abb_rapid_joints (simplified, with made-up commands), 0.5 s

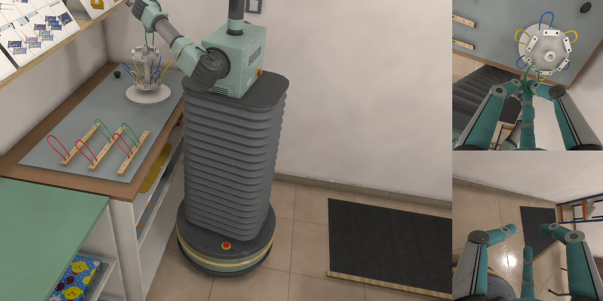R joints 19 26 -131 64 -134 72 72, -89 -395 468, -63 -53 -57, -78 42 47, 45, tips 0 -31 147, 27 15 146, -27 16 147. L joints 116 -14 -93 51 -110 124 -6, 502 -131 1148, 2 3 -100, 88 -48 1, 0, tips 0 7 147, 6 -4 147, -6 -4 147. Torso joints 357. Base. Camera -494 1366 1781, 29 -75 -60, -92 -39 5
T_ROB_R: MoveAbsJ [19.3,26.5,-131.4,63.5,-134.2,72.2,71.8], v10, fine, tool0;
T_ROB_R: g_MoveTo 45.5;
T_ROB_R: Set_thumb [0.0,-30.6,147.0];
T_ROB_R: Set_index [26.7,15.3,146.4];
T_ROB_R: Set_middle [-26.5,15.8,146.9];
T_ROB_L: MoveAbsJ [115.5,-13.5,-92.8,50.6,-110.2,123.8,-6.3], v10, fine, tool0;
T_ROB_L: g_MoveTo 0.0;
T_ROB_L: Set_thumb [0.0,6.6,146.9];
T_ROB_L: Set_index [6.1,-3.9,146.6];
T_ROB_L: Set_middle [-6.3,-4.0,146.6];
Set_torso [357.5];
Set_base [0.0,0.0,0.0];

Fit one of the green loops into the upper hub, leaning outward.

T_ROB_R: MoveAbsJ [19.3,26.4,-131.4,63.4,-134.1,72.2,71.7], v10, fine, tool0;
T_ROB_R: g_MoveTo 45.2;
T_ROB_R: Set_index [26.4,15.6,146.0];
T_ROB_R: Set_middle [-27.0,16.1,146.5];
T_ROB_L: MoveAbsJ [114.8,-13.0,-92.9,54.2,-112.4,123.7,-3.4], v30, fine, tool0;
T_ROB_L: Set_thumb [0.0,1.2,144.2];
T_ROB_L: Set_index [-1.3,0.4,142.5];
T_ROB_L: Set_middle [1.1,0.4,142.5];
